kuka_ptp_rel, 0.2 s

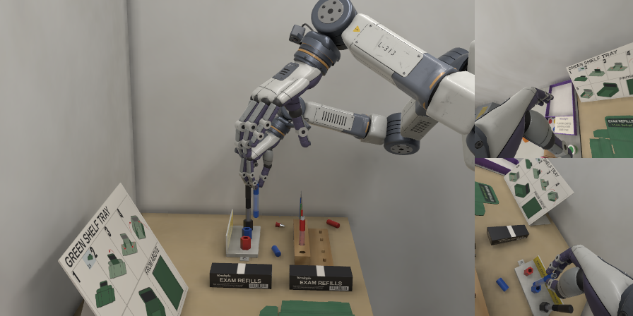R joints -25 48 43 103 66 -70 -21, 389 -577 184, 1 -3 -100, 100 7 1, 5, tips 15 37 124, 24 56 125, 6 56 125, -10 43 56, -22 42 51. L joints 91 12 -66 83 53 -98 61, 625 -9 452, 0 0 -100, -100 0 0, 96, tips 15 12 123, 21 -106 124, 4 -106 125, -13 -107 122, -28 -104 102. Torso joints 852. Base. Camera 1090 915 718, -38 -88 -27, -92 40 0

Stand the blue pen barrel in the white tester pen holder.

R: PTP_REL {A1 2.20, A2 2.24, A3 -1.11, A4 -4.96, A5 1.67, A6 0.54, A7 -2.75}
R: GRIP(0.0)
